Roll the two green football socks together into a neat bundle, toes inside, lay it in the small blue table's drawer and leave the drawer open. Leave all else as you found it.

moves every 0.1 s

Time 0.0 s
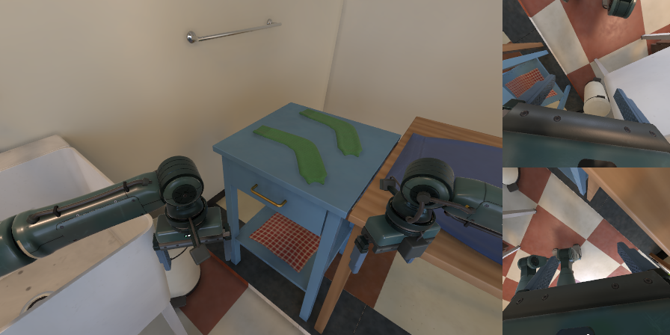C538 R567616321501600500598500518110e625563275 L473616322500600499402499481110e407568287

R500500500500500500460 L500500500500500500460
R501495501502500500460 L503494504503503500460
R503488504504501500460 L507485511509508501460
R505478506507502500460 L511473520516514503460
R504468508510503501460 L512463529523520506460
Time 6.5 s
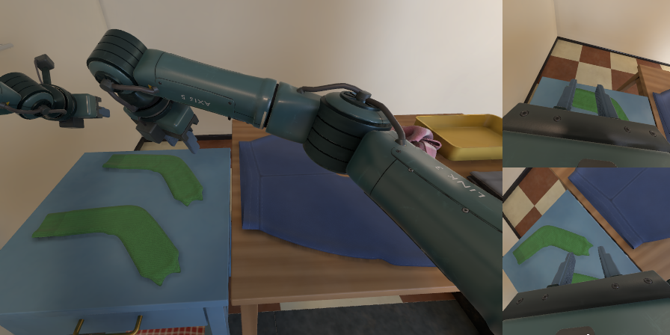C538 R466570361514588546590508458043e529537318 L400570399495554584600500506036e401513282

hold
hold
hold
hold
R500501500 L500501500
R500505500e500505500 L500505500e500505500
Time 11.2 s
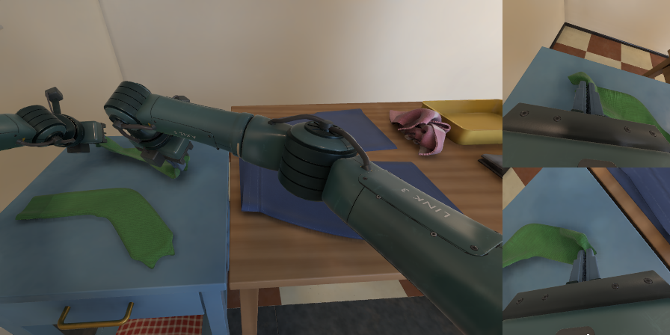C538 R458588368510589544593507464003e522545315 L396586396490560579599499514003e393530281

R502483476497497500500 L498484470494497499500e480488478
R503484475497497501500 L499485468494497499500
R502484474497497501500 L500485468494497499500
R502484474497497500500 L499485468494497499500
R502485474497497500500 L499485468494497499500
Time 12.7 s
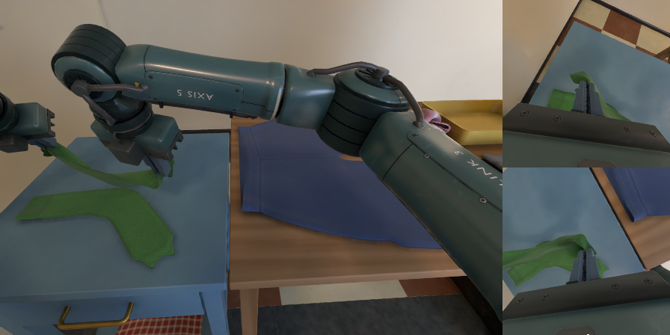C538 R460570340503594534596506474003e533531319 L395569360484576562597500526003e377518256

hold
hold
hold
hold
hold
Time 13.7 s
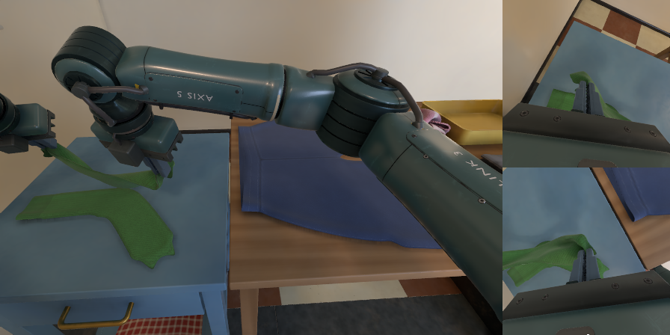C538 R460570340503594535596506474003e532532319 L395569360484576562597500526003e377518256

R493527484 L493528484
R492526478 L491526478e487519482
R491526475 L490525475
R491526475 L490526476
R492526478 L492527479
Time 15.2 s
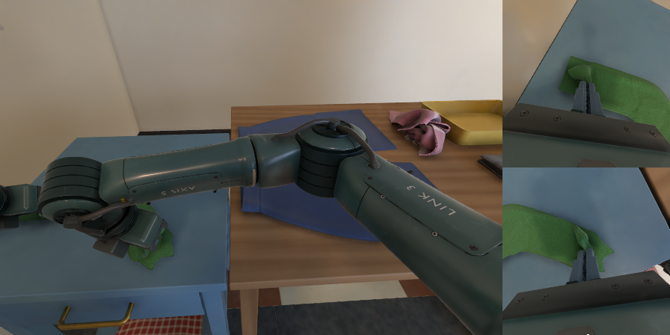C538 R453599322503594535596506475006e525545317 L388598342484577562597500526003e369534242

R502499498 L497499500
R504498495500500500522 L494499499500500500519
R506497494 L493498499
R506496494500500499517e503503501 L494496499500500500512
R505492495e503501501 L494492500
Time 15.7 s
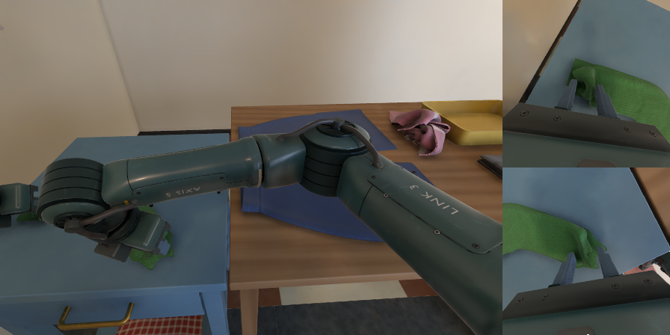C538 R456597319504594535597506475044e527546318 L385596342484576562597500526036e368535240

R505488495500500500519e504494502 L496488499500500500540
R505481499500500501500 L505479497498503501540
R504475506499497503500e512483505 L515471495496506502500e501489499
R504468519498489511500 L522470494494508503500
R504464531499481520500 L526476494493510504500
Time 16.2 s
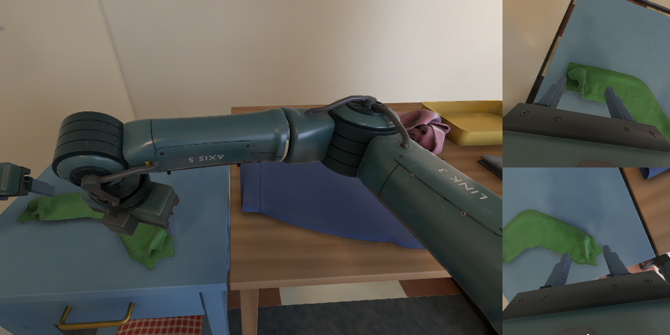C538 R458584324489594533597517485060e534540321 L391584340487580559599504516076e369531239

R505468538505474526500 L535485492491514505500
R506475538511471528500 L542493489489517505500
R510479534517471527500 L546498488487518506500
R515480528522473525500 L547501487486519506500e512482526
R522479520527476523500 L548501487487520506500e515480528
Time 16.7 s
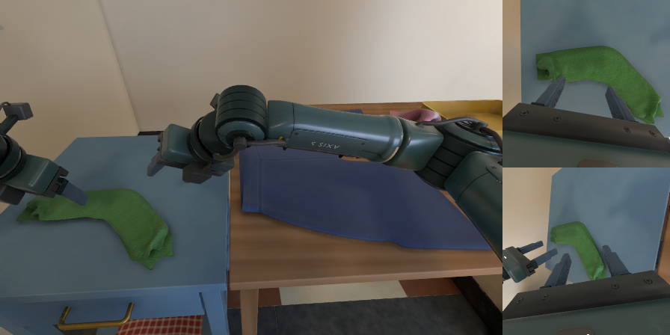C538 R463572340436569534577553537060e571548322 L412581334494589545598514486076e372524248

R527479511530478521500 L548500486487520507500
R532478501534479518500 L547501486487519507500
R535478492536481517500 L546502487487519506500
R538478481537483516500 L544502487488517505500
R539479473536485514500 L542503488489515504500
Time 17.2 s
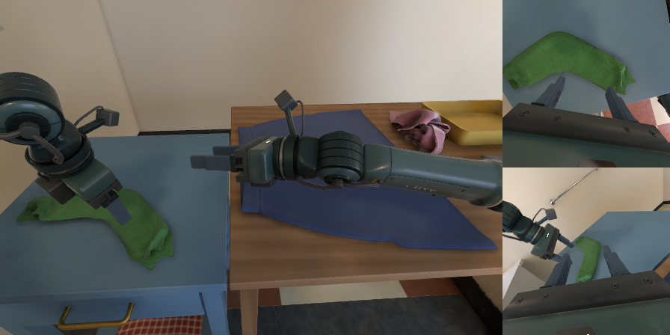C538 R480561339407521532537531588060e604556305 L437581327496597524584517449076e383516265

R532483472530489511500 L539504489491514504500e526490527
R522489477521493507500 L537504490492513504500e528491526
R511494487511496504500 L536504490492512504500e528494525
L534504491492511503500e527497523
L521503494495507502500
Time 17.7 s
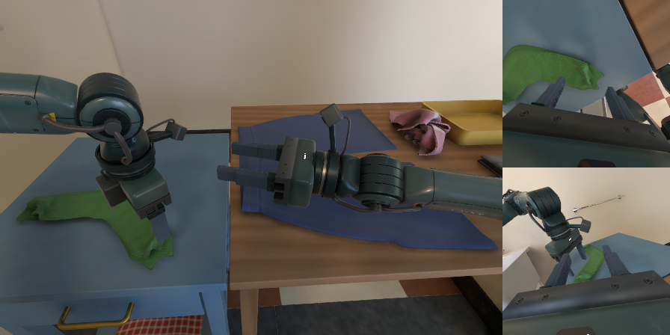C538 R491555330403500523523503597060e616554294 L457583322492599510569512428076e398512279

L508501498
hold
hold
L497512498
L496524495
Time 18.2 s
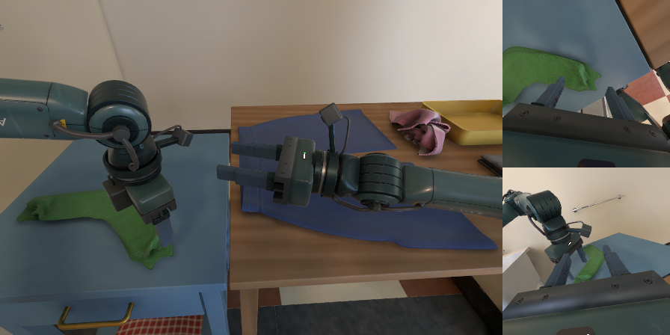C538 R491555330403500523523504597060e616554294 L458587321492599509567512427076e399512281

L495527494
L497524495
L498520497
L499517499
L500515500
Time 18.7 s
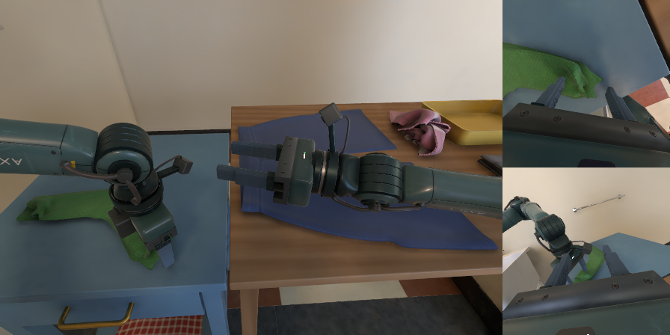C538 R491555330403500524523504597060e616554294 L457598319492599508567512427076e398518282

L500514500500500500486
L498509503
L495504505500500500478
L492504509
L491504509501500501480
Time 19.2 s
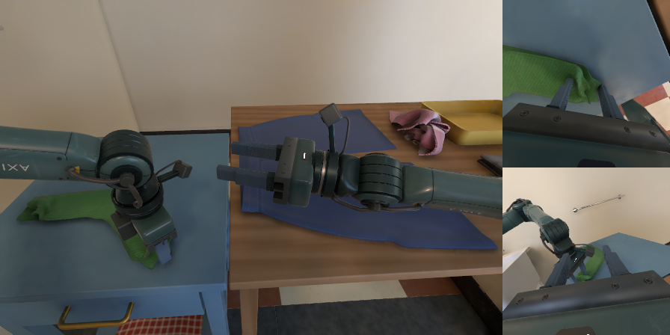C538 R491555330403500524523504597060e616554295 L456601320493600507567510426045e398521283

L491503509
L491503509502499501480
L492504509
L492504508501500501482
L492504507e501498500
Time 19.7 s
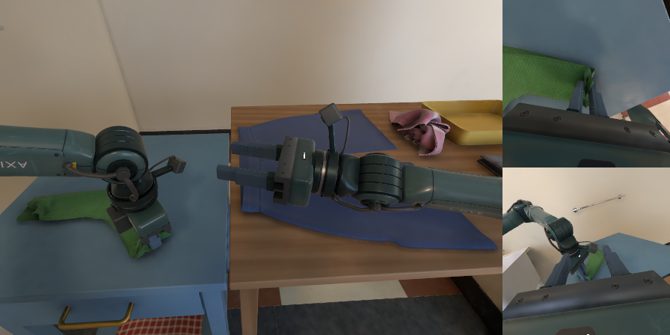C538 R491555330403500523523504597060e616554295 L452601324493599509567511427009e396521282

L493504506500500501488e501498500
hold
hold
hold
hold
hold
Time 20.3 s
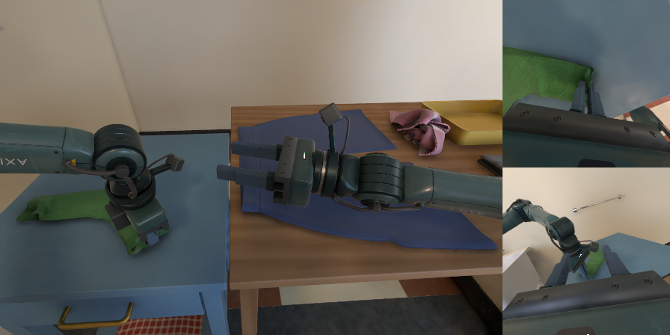C538 R491555330403500523523504597060e616554295 L451601325492599509567512427006e396520282

hold
hold
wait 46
L499492500499503500500
L499480500499506499500
L498470501499508499500
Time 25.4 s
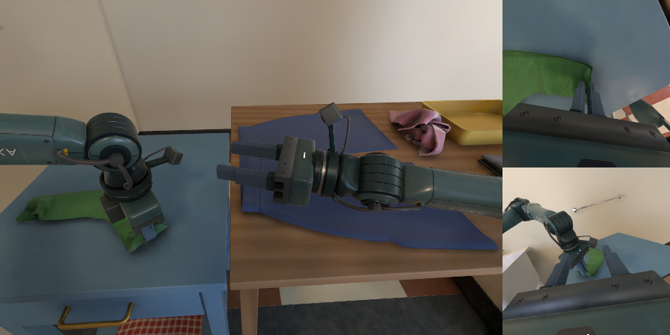C538 R491555330403500523523504597060e616554294 L451596325493599508563511423006e396519281

L497466501499510499500
R500500500 L495464502498513498500
L493463502498516498500
L492462503498517498500
R497500500 L492461503498517499500
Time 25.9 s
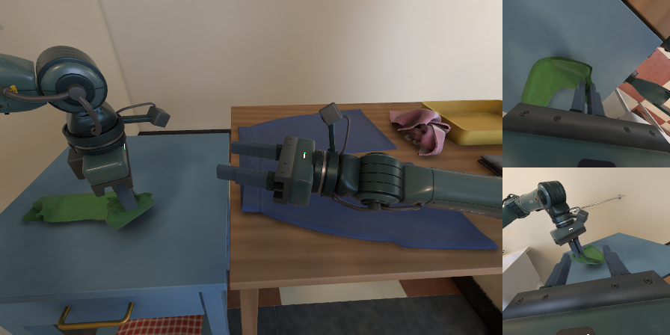C538 R491555330403500524523504597060e616554295 L448578326498600507543507410006e392514275

R482500500501497500500 L492461503497517499500e498489492
R466500500501494500500 L492462502497518498500e499490493
R458500500501493500500 L491462503498518498500e500491494
R458500499501493500500 L491462503498517498500e501492496
R462500499501494499500 L492462502498517498500e503492498
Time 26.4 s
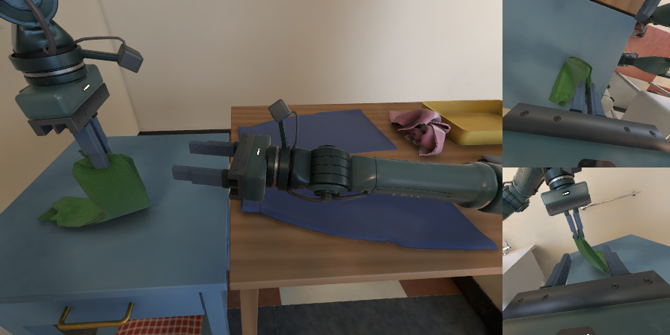C538 R474555330401500514514502599060e602555307 L444557328503600503513502401006e391509271

R465500500501495499500 L492465502498516499500e504492499
R468500500501496500500 L495478501498511499500
R470500500501497500500
R471501500500497500500
R471500500500497500500
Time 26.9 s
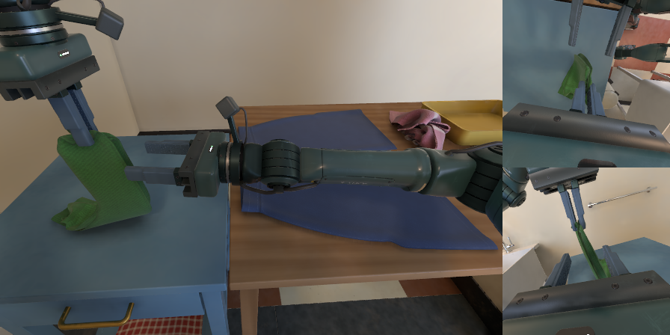C538 R455555329400500506506501600060e586554317 L441547328505600499497500400006e392507271

R472500500501498500500 L500500500
R474500501501498500500
R484500501
hold
R500500500
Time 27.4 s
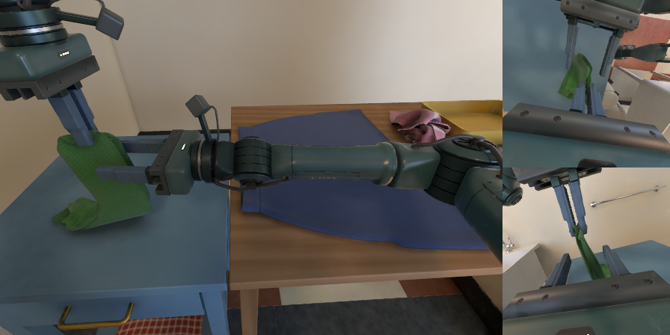C538 R446555330400500503503500600060e576554320 L441547328505600499497500400006e392507271

hold
hold
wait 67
R496500500500500500485
R491500500
R488500500
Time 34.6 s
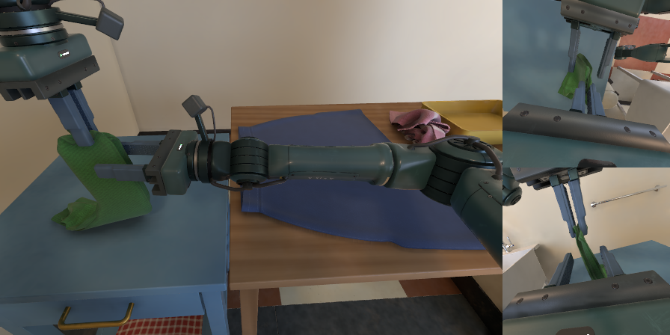C538 R444555330400500503503500600045e574554321 L441547328505600499497500400006e392507271

R490500501
R494500500
hold
hold
R500500500500499500460
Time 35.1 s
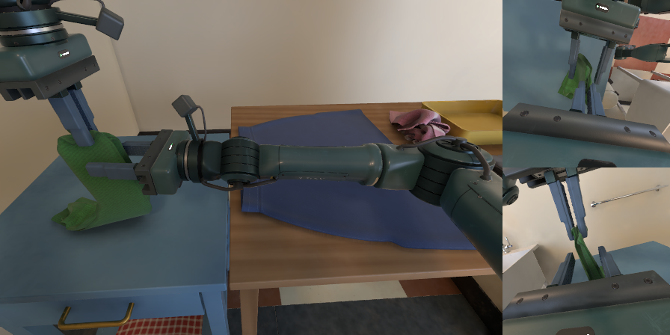C538 R441555330400500503503500600045e571555321 L441547328505600499497500400006e392507271

R500500500500499500460
R500500500500500500460
R500500500500500500465
hold
hold
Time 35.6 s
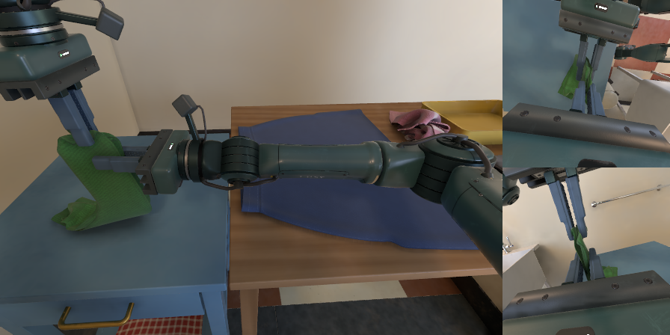C538 R441555330400500502502500600008e571554321 L441547328505600499497500400006e392507271

hold
hold
hold
hold
hold
